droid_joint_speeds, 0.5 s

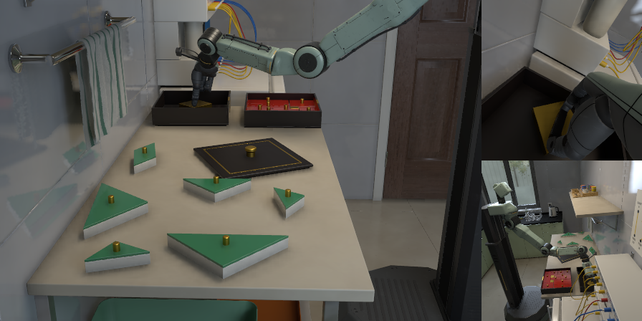R joints 17 46 56 -30 -78 71, 792 -308 851, 21 2 -98, 10 -99 0, 30, tips 19 21 148, 19 88 149, 8 52 81, -13 48 72. Torso joints 572. Base. Camera 415 1610 1332, 10 -93 -34, -99 -11 0

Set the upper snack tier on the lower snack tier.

[0.00, -0.01, 0.14, 0.01, -0.11, -0.07, 0.86, 0.000, 0.000, 0.000, 0.000, 0.000, 0.000, 0.000, 0.001, -0.005, 0.000, 0.002, -0.005, 0.000, 0.000, 0.000, 0.000]
